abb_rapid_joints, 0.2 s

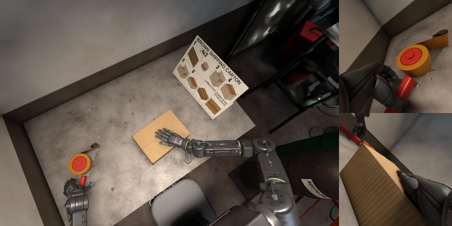R joints 31 46 -72 106 -10 -27 64, 484 -81 818, 35 23 -91, 75 51 42, 25, tips 46 87 63, 22 120 82, 4 129 86, -15 122 82, -34 104 70. L joints 14 55 -28 93 26 -58 61, 518 414 820, 4 -6 -100, -86 -51 0, 48, tips 12 -8 105, 18 -69 105, 3 -69 105, -10 -70 102, -24 -70 92. Torso joints 763. Base. Camera 353 81 1821, 25 -24 -94, -51 -86 8
T_ROB_R: MoveAbsJ [31.2,45.7,-72.1,105.9,-10.1,-27.4,63.8], vmax, fine, tool0;
T_ROB_R: g_MoveTo 24.9;
T_ROB_R: Set_thumb [45.7,87.2,63.1];
T_ROB_R: Set_index [22.4,120.5,81.7];
T_ROB_R: Set_middle [3.9,129.0,85.8];
T_ROB_R: Set_ring [-14.7,121.7,82.1];
T_ROB_R: Set_little [-33.6,104.4,70.3];
T_ROB_L: MoveAbsJ [14.4,54.6,-27.9,92.8,25.5,-57.8,61.0], vmax, fine, tool0;
T_ROB_L: g_MoveTo 47.6;
T_ROB_L: Set_thumb [12.5,-8.4,104.8];
T_ROB_L: Set_index [17.6,-68.7,105.5];
T_ROB_L: Set_middle [3.4,-68.6,105.3];
T_ROB_L: Set_ring [-10.3,-70.3,102.5];
T_ROB_L: Set_little [-23.5,-70.2,91.8];
Set_torso [763.2];
Set_base [0.0,0.0,0.0];

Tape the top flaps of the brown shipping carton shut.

T_ROB_R: MoveAbsJ [33.3,45.4,-74.6,104.8,-6.8,-28.3,62.4], vmax, fine, tool0;
T_ROB_R: g_MoveTo 9.9;
T_ROB_R: Set_thumb [42.8,87.1,64.0];
T_ROB_R: Set_index [21.4,114.5,87.7];
T_ROB_R: Set_middle [6.9,119.1,95.7];
T_ROB_R: Set_ring [-14.5,118.8,85.0];
T_ROB_R: Set_little [-33.7,104.9,69.9];
T_ROB_L: MoveAbsJ [14.2,51.1,-29.6,86.9,22.4,-53.1,61.1], vmax, fine, tool0;
T_ROB_L: g_MoveTo 36.5;
T_ROB_L: Set_thumb [12.5,-12.4,104.8];
T_ROB_L: Set_index [17.6,-63.7,105.5];
T_ROB_L: Set_middle [3.4,-63.6,105.3];
T_ROB_L: Set_ring [-10.3,-65.3,102.5];
T_ROB_L: Set_little [-23.5,-65.2,91.8];
